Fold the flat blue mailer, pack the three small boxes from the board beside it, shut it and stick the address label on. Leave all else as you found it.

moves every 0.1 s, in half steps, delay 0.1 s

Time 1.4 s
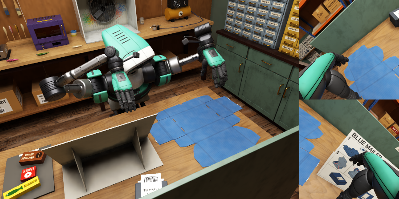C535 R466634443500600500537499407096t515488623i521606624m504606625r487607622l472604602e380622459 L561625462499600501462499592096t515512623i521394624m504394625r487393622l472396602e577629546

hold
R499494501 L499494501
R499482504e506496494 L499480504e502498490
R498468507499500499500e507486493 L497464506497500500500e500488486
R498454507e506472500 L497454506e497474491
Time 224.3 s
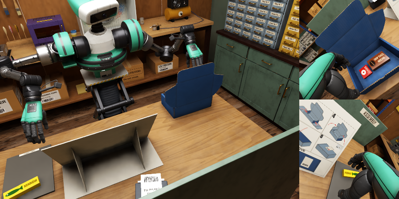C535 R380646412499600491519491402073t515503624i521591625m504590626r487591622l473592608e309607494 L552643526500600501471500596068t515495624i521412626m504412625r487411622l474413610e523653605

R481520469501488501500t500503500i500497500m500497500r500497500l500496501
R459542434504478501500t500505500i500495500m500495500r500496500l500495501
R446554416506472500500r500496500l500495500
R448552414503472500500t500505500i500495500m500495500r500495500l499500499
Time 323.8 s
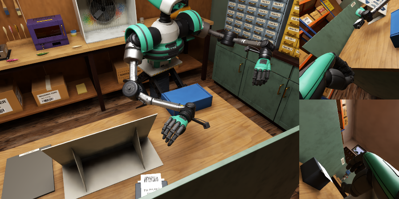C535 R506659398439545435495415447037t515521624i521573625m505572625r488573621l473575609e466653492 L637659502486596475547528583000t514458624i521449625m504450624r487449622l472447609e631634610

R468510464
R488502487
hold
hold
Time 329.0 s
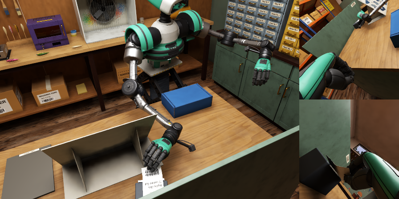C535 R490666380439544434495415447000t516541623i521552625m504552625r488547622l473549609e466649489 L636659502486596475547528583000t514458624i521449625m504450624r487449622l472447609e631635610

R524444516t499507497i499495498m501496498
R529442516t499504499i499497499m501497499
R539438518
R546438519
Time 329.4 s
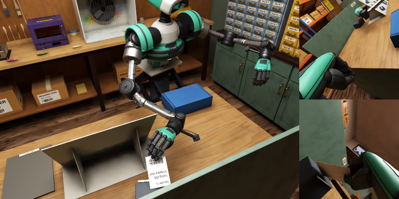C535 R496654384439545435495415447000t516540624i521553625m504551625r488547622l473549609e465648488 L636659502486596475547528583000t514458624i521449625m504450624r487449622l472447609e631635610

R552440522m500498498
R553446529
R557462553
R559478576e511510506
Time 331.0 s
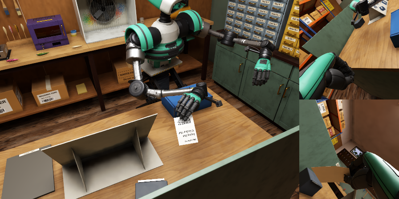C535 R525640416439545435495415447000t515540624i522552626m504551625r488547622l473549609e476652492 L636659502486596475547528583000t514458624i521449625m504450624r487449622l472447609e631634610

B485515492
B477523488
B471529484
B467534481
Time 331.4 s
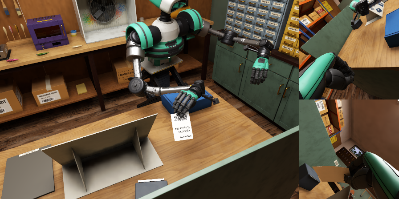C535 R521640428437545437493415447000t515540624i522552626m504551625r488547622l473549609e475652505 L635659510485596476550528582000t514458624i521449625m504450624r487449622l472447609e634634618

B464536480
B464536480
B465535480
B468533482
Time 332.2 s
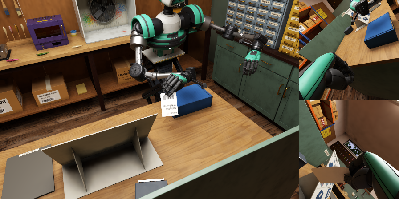C535 R513639462431544443488415449000t515540624i522552626m504551625r488547622l473549609e474652542 L635659532483596477557529577000t514458624i521449625m504450624r487449622l472447609e643634639

B495506488
B492513473
R501498504 B487521456
B484528443
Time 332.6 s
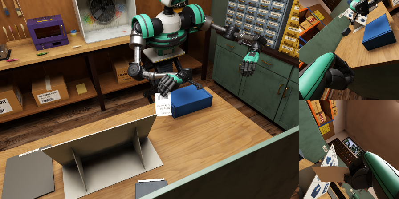C535 R502641467427545448484415449000t515540624i522552626m504551625r488547622l473549609e470652551 L629659528482596479563528572000t514458624i521449625m504450624r487449622l472447609e645634636

B481533435
B480535430
B481534430
B483531436
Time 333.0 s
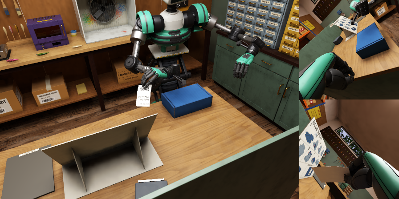C535 R479640488418545463475415453000t515540624i522552626m504551625r488547622l473549609e463652576 L615659524478596482576528559000t514458624i521449625m504450624r487449622l472447609e652634625

B485526447
B488519462
B493510479
hold
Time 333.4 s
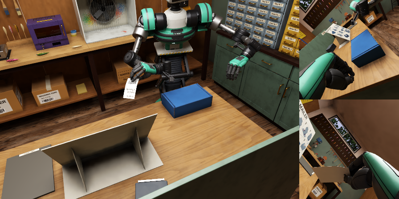C535 R468640502415544473470415457000t515540624i522552626m504551625r488547622l473549609e462652591 L607659522476596485582528550000t514458624i521449625m504450624r487449622l472447609e655634618

hold
hold
hold
hold
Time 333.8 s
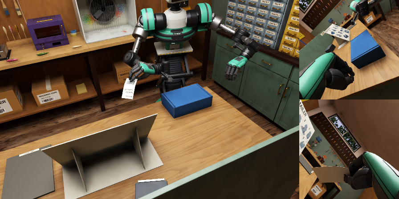C535 R467640502415545473469415457000t515540624i522552626m504551625r488547622l473549609e462652591 L606659521476596485582528550000t514458624i521449625m504450624r487449622l472447609e655634618

hold
hold
R506500500500498500500 L493500501500498500500
R535502505500486500500 L464496509499484501500
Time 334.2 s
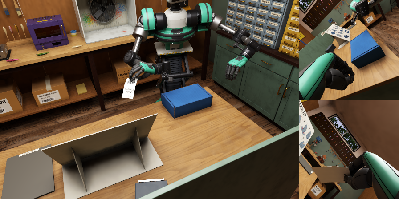C535 R468640502415545473470415456000t515540624i522552626m504551625r488547622l473549609e462653591 L606659521476596485582528550000t514458624i521449625m504450624r487449622l472447609e655634618

R571504510500472503500 L433494517499468501500
R589504514500464503500 L415490524497462503500
R590504513500464503500 L415490524496464504500
R589506512500464503500e501508507 L445494515499476504500
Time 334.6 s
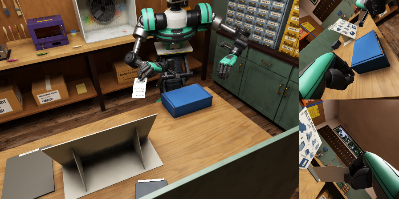C535 R484641503422543454482415451000t515540624i522552626m504551625r488547622l473549609e463656593 L591658525479595478567530568000t514459624i521449625m504450624r487449622l472447609e657635623

R589508509500464503500e501506504 L477496505
R589506509501464501500e503506506
R590506510501464501500t501507497i499496498m500496498e506506506
R587504513500464503500t500506498m500497498e504506504
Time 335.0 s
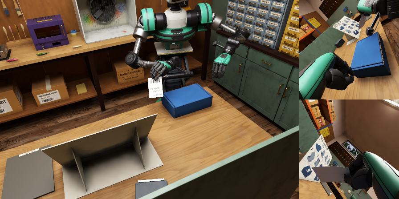C535 R501642504434542438495415448000t515540624i522552626m504551625r488547622l473549609e463657594 L588657526479595477564531570000t514459624i521449625m504450624r487449622l472447609e657635623

R586504511500462503500e504506501 L500500500
R586506509501462501500t501508497i499495498m500496498e506504500
R586504509500464500500t501509497e509500497
R588504510499464501500
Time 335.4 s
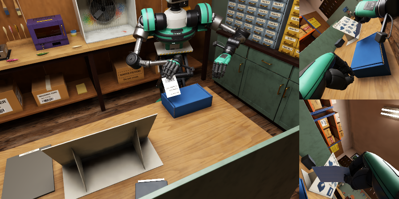C535 R523643506454541421512415449000t515540624i521552625m504551624r488547622l473549609e465658594 L588657525479595477564531570000t514458624i521449625m504450624r487449622l472447609e657635622

R582504510500466503500
R552504505501478501500i500494498
R518502502500490500500
Rt500507498i500495499
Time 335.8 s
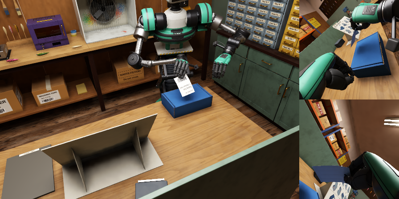C535 R535644507467541415521415451000t515540624i521552625m504551624r488547622l473549609e467658594 L588657525479595477564531570000t514458624i521449625m504450624r487449622l472447609e657635622

Rt500505499i500496499m500497499
hold
R500498500t500506498
hold
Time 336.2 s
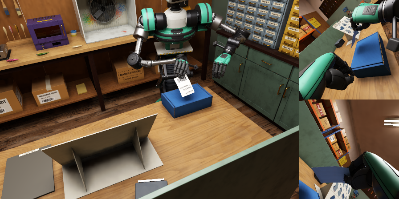C535 R534644507467540415521415452000t515540624i521552626m504550625r488547622l473549609e467658594 L588657525479595477564531570000t514458624i521449625m504450624r487449622l472447609e657635622

L503498500
R500498500
hold
hold
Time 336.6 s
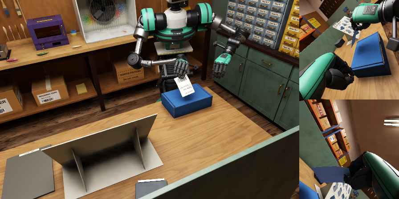C535 R535644507467540415521415452000t515540624i522552626m504550625r488547622l473549609e467658594 L588657525479595477564531570000t514459624i521449625m504450624r487449622l472447609e657635623

hold
R506516503499502504500
R511530506496504510500
R514540509496504513500
R514538509496504513500
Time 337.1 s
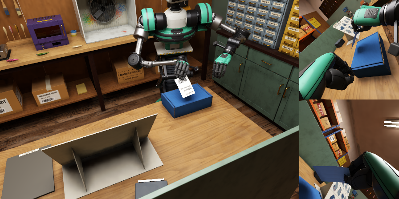C535 R536648508464537415524415453000t515540624i522552626m504550625r488547622l473549609e469659594 L588657525479595477564531570000t514459624i521449625m504450624r487449622l472447609e657635623

R508536506
R504532504e504502501
R497528508
R494526514
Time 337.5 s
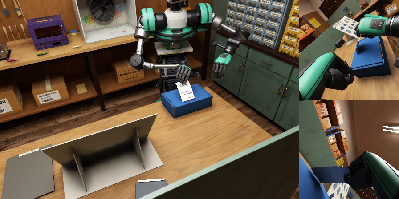C535 R537654509461534415527416454000t515540624i522552626m504550625r488547622l473549609e470660595 L588657525479595477564531570000t514458624i521449625m504450624r487449622l472447609e657635623

R494526517500500497500
R493524515501500496500
R493526515503500494500
R494528514
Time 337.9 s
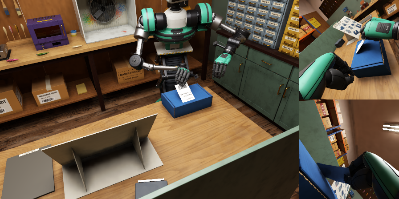C535 R536661512462536415525415453000t515540624i522552626m504550625r488547622l473549609e468662598 L588657525479595477564531570000t514458624i521449625m504450624r487449622l472447609e657635623

R494528511501500496500
R496526510
R497516506
hold
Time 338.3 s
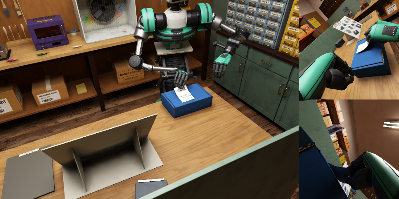C535 R535666514463538415523415452000t515540624i522552626m504550625r488547622l473549609e468663600 L588657525479595477564531570000t514458624i521449625m504450624r487449622l472447609e657635623

R500500500
R500500500501500499500 Lt501497499
hold
hold
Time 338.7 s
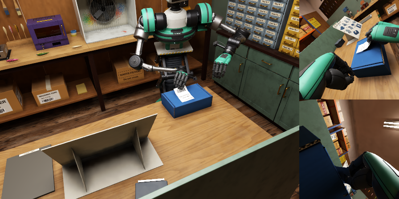C535 R535667514463538415523415452000t515540624i522552626m504550625r488547622l473549609e468664600 L588657525479595477564531570000t514458623i521449625m504450624r487449622l472447609e657635623

L471504481500502500500
L440508461501504499500
L425510451503504497500
L425510451501504496500
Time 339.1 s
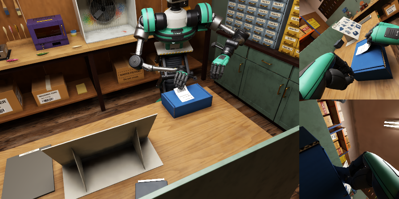C535 R535667515463538415523415452000t515540624i522552626m504550625r488547622l473549609e468664600 L583658522479595478565530570000t514458623i521449625m504450624r487449622l472447609e653637617

L426508452500504497500
R500498503 L426508452500504497500
L426510452
L425510451501504499500
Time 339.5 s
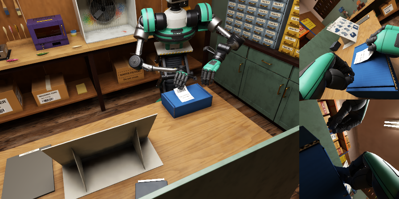C535 R535667515463538415523415452000t515540624i522552626m504550625r488547622l473549609e468664600 L565660510480596481568527568000t514458623i521449625m504450624r487449622l472447609e636639601

L426510452501504499500
L429512455e432484455
Rt499506498i499497498m501496498 L443526466499502499500
L458536479t501498499
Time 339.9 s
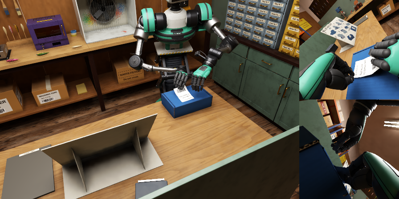C535 R535667515463538415523416452000t515540624i521552626m504550625r488547622l473549609e468664600 L551663500481597482570526566000t514458623i521449625m504450624r487449622l472447609e622636592

L476540490
L487534496
L496530499
L497526500
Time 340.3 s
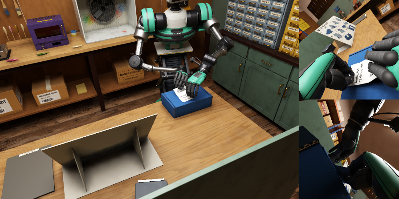C535 R535667515463538415523416452000t515540624i521553625m504550625r488547622l473549609e468664600 L546670498481597482571526566000t514459623i521449625m504450624r487449622l472447609e619638591

L500518500t501492498i500505499m501502500
Lt503480492i499513495m501506498
Rt499508498i500496499 Lt505469483i498520490m501509495
Rt498506498 Lt504470482m501509495
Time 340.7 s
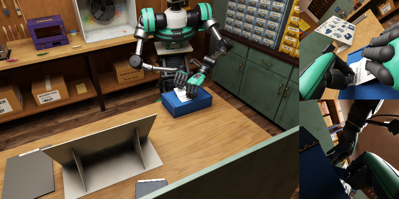C535 R535667515463538415523415452000t515540624i521552625m504550625r488547622l473549609e468664600 L546672498481596481570527566000t515455622i522449626m504450625r487449622l472447609e618639592

hold
Ri500497499 L501514501i498520490
L501516501t505473484
hold
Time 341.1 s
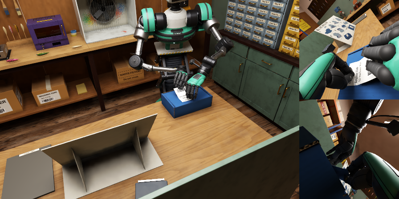C535 R535667515463538415523415452000t515539624i521552625m504550625r488547622l473549609e468664600 L546672498481596481570527566000t514452621i521448626m505451624r487449622l472447609e618639592

L501518501t505472484i498522489
hold
L501520501
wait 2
R500498497t499503499i500499500m500498499
R500496500t501500500i500499500m500499500
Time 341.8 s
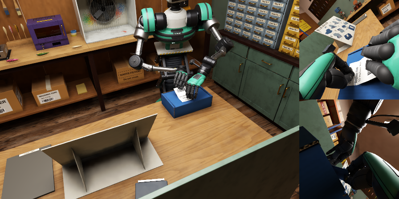C535 R535667515463538415523415452000t515539624i521552625m504550625r488547622l473549609e468664600 L546672498481596480570528566000t515452621i521448626m505451623r487449622l472447609e618639592

R496496510t500499500i500501500m500501500r500501500l500501500
R493500518t500498500i500502500m500502500r500502500l500502500
R491500525t497498500i500503500m500503500r500503500l500503500
R488496528t495497500i500504500m500504500r500504500l500504500
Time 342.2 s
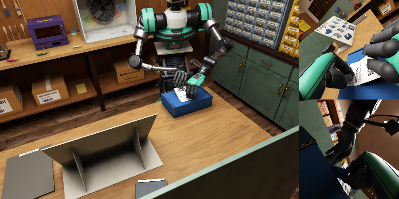C535 R534666517463538415523415452000t521538625i521553626m504551625r488549622l473551609e466664602 L546672498480596481570528565000t515452621i521448626m505452623r487449622l472447609e618639592

R488492528t492491499i500509500m500510500r500513500l499512500e481498507 L503520500
R488486528t492485499i500512500m500513500r500518501l500514500e482496504
R490472530t490485498m500512501r500513500
R490462530t489488498r500507500l500508500
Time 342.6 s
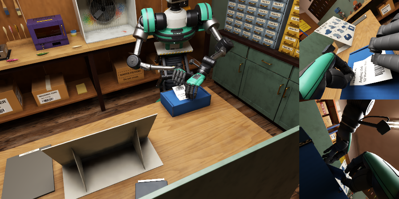C535 R532664522463538415523415452021t519527624i521564626m504563625r488564622l473564609e462663603 L545672498480596481570528565000t515452621i521448626m505451624r487449622l472447609e618640592

R494474517t494493498l500505500
R497492503
Rt500500501
Rt502502501 L507522499
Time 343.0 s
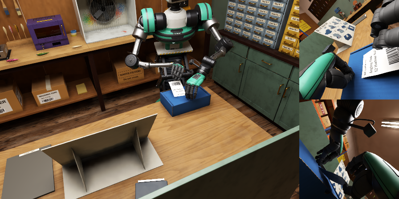C535 R531660526463538415523415452034t510518622i521567626m504567626r488568622l473569609e461663604 L545672498481596480570528565000t515452621i521448626m505451624r487449622l472447609e618640592

Rt503503502
Rt503504501
R503502494t503504501 Lt504476486i498520491m499507497
R503504494t502504501 Lt503484491i499515494m499505499
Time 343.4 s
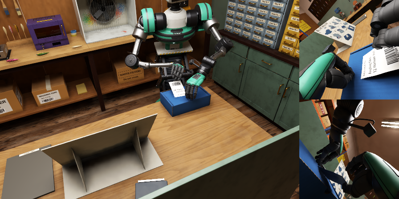C535 R531660526463538415523415452031t513522624i521567626m504567626r488568622l473570609e461663604 L545672498480596480571528565000t515452621i521448626m505451624r487449622l472447609e618640592

Rt502503500 Lt502492495i500510496m499502500
Lt500501499i499505499m499500502
Rt501502500 L507522499t499506501i498500500m499498502
R501502496t501501500
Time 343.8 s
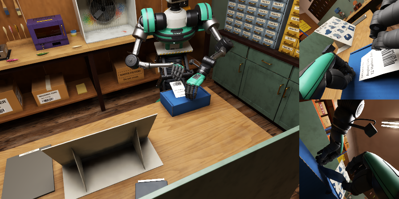C535 R531660525463538415523415452027t515525624i521567626m504567626r488568622l473570609e461663603 L545672498480596480571528565000t515453621i524449626m504451623r487449622l472447609e618640592

Lt501491496i498508497m500501500
Lt503478489i497516492m500505498
Lt505472484i497520490m501507497
Rt500499500 Li497520490
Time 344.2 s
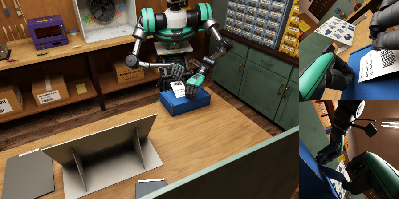C535 R531660525463538415523415452026t516526624i521567626m504567626r488568622l473570609e461663603 L545673498480596481570528565000t514451620i522448626m503452623r487449622l472447609e618640592

Li498520490
L510512496t506475486i499521490
L511492495
R501504496t499499500 L514474495t506475486i498521490m502508497
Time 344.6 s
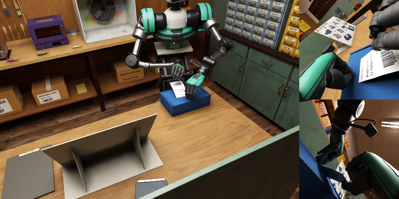C535 R531660525463538415523415452027t516525624i521567626m504567626r488568622l473570609e461663603 L545672498480596481571528565000t513450620i521449626m503451623r487449622l472447609e618640592

R503506492 L510456496t505479487i499519491m502507497
R504506493 L504460499t504486492i499514494m501505498
R501504496 L500476500t502494496i500509497m500503499
Lt500502499i501504499m500501500
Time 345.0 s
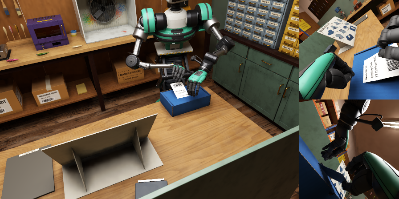C535 R532661523463538415523415452028t515525624i521567626m504567626r488568622l473570609e462663603 L547665497481596482570526566000t514450620i523449626m503451624r487449622l472447609e619636591

Lt499508501i499500500m500499501
Li499500500
hold
hold
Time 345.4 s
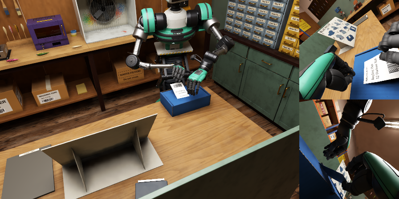C535 R532662523463538415523415452028t515525624i521567626m504567626r488568622l473570609e462663603 L547665497481597482570526566000t514455620i523448626m503451625r487449622l472447609e619636591

R499498504
hold
R500500503t500501500
Li500501500
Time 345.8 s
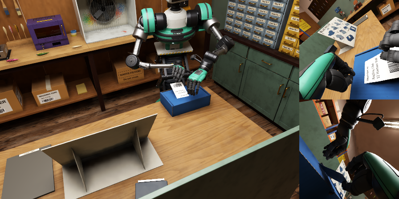C535 R531661524463538415523415452027t515525624i521567626m504567626r488568622l473570609e462663603 L547665497481597482570526566000t514457621i523449626m503450625r487449622l472447609e619636591

hold
Lt499501501
Ri500497500m500497500r500497500l500498500 Lm501501500
Ri500494500m500494500r500494500l500495500 Lt500500501i499501500
hold
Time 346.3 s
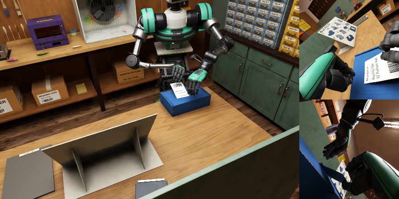C535 R531661524463538415523415452024t515525624i521564626m504565626r488565622l473568609e462663603 L547665497481597482570526566000t513457622i523449626m504450626r487449622l472447609e619636591

Ri500494500m500494500r500494500l500495500 Lm500501499
Ri500494500m500494500r500494500l500495500
Ri500494500m500494500r500494500l500495500 Lt499499500
Ri500494500m500494500r500494500l500494500
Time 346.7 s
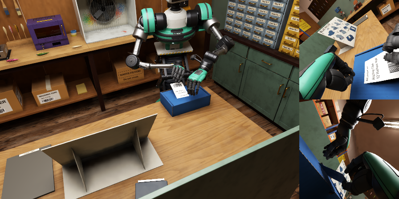C535 R531661524463538415523415452016t515525624i521557626m504557626r488557622l473561609e462663603 L547665497481597482570526566000t513457622i522449626m504450625r487449622l472447609e619636591

Ri500494500m500494500r500494500l500494500
Rt500504499i499498499m500499499r500494500l500493500 Li500502499
Rt501508499i499497498m500500499l500494500
Rt501512497i499497497m500500498
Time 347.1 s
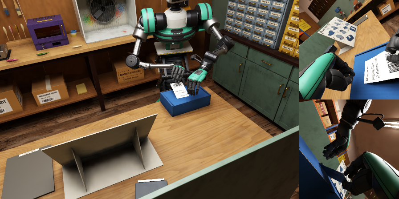C535 R531661524463538415523415452010t515528624i521552625m504553625r488551622l472554610e462663603 L547665497481597482570526566000t513457622i522449626m504450626r487449622l472447609e619636591

Rt501510497i500497498m500499499
Rt500508498i500496499m500497499r500498500l500498500
Rt500503500i500498500m500498500
Ri500497500l500498500
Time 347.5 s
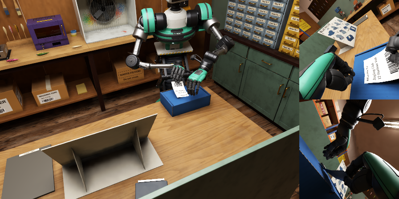C535 R531661524463538415523415452000t516537622i521549624m504551624r488548622l472550610e462663603 L547665497481597482570526566000t513457622i522449626m504450626r487449622l472447609e619636591

Rt500504499i500496499m500498500r500499499
Rt500505499i500495499 Li499502499
Rm500497500r500499500
Rt500506498
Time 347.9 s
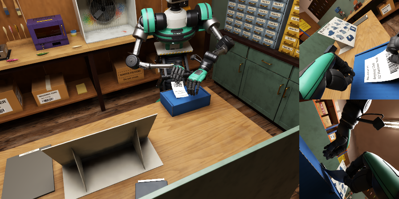C535 R531661524463538415523415452000t516537623i521548625m504550625r488547621l472549610e462663603 L547665497481597482570526566000t513457622i522449625m503450626r487449622l472447609e619636591

Rt501508498i499495498m500497499 L503500503
Ri499494498 L527494516500498500500
R500498500 L555488531
R501488499m500497499 L573484538499496501500
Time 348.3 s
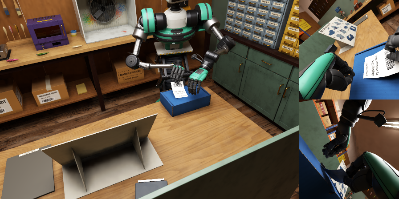C535 R531662524463538415523415452000t516537623i521548625m504550625r488547622l472549610e462663603 L552664500482596481570526567000t513457622i522449625m503450626r487449622l472447609e625637593

R504476496t501509497i499493497 L574484542
R503472494 L573484541501496501500i499503499
R502472493t501510497 L569486539e563494542
R503472489 L545490526
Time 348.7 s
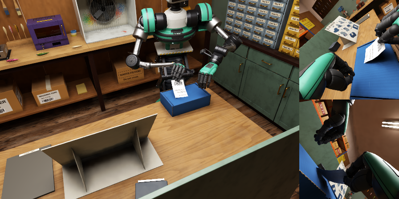C535 R532657523463538415523416452000t516537623i520548625m504549625r488547622l472549610e462663602 L567661509481596480568527568000t513457622i521449625m503450626r487449622l472447609e638638602

R504472487 L520494512500500500500
R504474487
R503476489
R502484493
